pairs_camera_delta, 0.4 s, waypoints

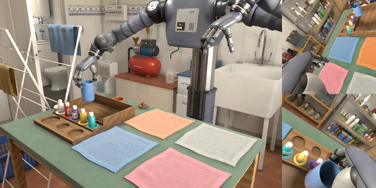R -261 -48 1165, 1 95 32, -75 22 -63, 57, tips 15 11 124, 21 83 126, 4 83 125, -13 77 122, -28 79 109. L 279 -161 878, 1 95 31, 98 -6 16, 96, tips 15 12 123, 21 -106 124, 4 -106 125, -13 -107 122, -28 -104 102. Base. Camera 507, -1 -95 -32

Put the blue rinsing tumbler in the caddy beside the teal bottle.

R: position x=-10 y=+27 z=-85 rotation rx=-0.3 ry=-0.3 rz=+0.2 grip=-15 thumb thumb_x=+1 thumb_y=+14 thumb_z=-1 index index_x=+0 index_y=-9 index_z=+0 middle middle_x=+0 middle_y=-5 middle_z=-1 ring ring_x=+0 ring_y=+0 ring_z=+0 little little_x=+0 little_y=+0 little_z=+0 | L: position x=+0 y=+0 z=+0 rotation rx=+0.1 ry=+0.0 rz=+0.0 | base forward=+0 left=+0 turn_left=+0.0
